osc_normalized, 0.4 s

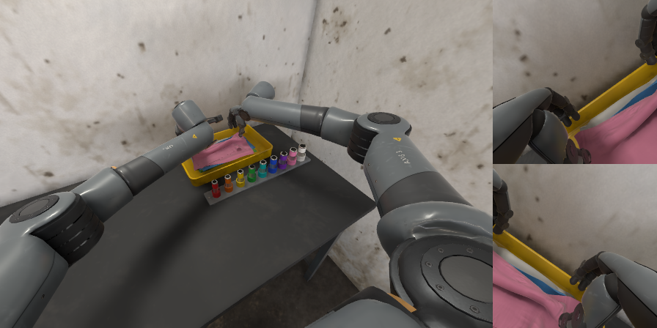R 777 -259 876, 8 7 -99, 98 15 10, 48, tips 17 15 123, 26 79 125, 6 79 125, -16 80 121. L 747 -72 871, 10 -2 -99, -98 -17 -9, 48, tips 17 -15 124, 26 -79 125, 6 -79 125, -15 -79 121. Base. Camera 127 -32 1311, 68 -28 -68, -38 -92 0

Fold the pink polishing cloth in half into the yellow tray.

[-0.171, -0.044, 0.205, -0.014, 0.060, -0.001, 0.01, 0.000, 0.000, 0.000, 0.000, 0.000, 0.000, 0.000, 0.000, 0.000, 0.000, 0.000, 0.000, -0.176, -0.013, 0.200, -0.007, 0.060, -0.002, 0.00, 0.000, 0.000, 0.000, 0.000, 0.000, 0.000, 0.000, 0.000, 0.000, 0.000, 0.000, 0.000, 0.000, 0.000, 0.000]
